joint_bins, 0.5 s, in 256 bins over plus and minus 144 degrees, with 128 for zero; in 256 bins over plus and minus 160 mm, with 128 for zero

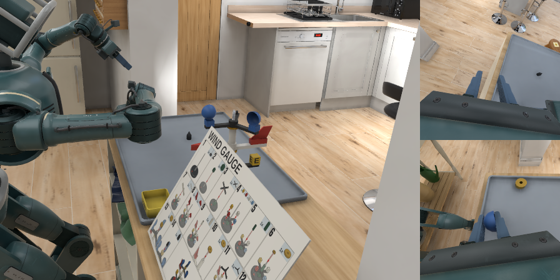R joints 93 14 -95 98 -64 48 -36, 361 140 882, -23 63 -74, 94 34 0, 22. L joints 143 83 -108 133 -98 89 57, 403 342 1046, 66 11 -74, 17 -99 0, 35. Torso joints 269. Base. Camera 193 -1227 1450, 31 86 -41, 95 -32 4

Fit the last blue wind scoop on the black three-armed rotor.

133 139 132 128 132 134 130 0 128 128 128 128 128 128 128 80 129 128 128 128
